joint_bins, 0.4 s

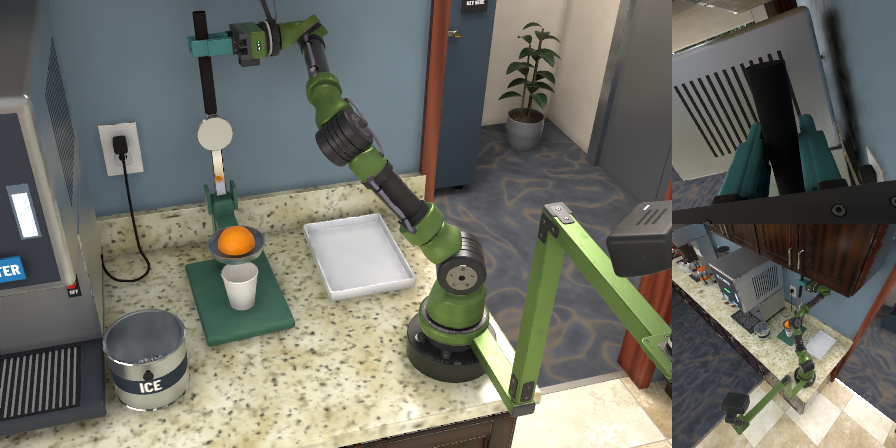R joints 19 42 -87 75 92 123 64, 394 -384 513, 100 6 0, 6 -99 -13, 28. Camera 490 976 1040, -21 -79 -57, -97 26 0

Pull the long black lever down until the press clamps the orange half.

72 111 104 178 117 129 69 69
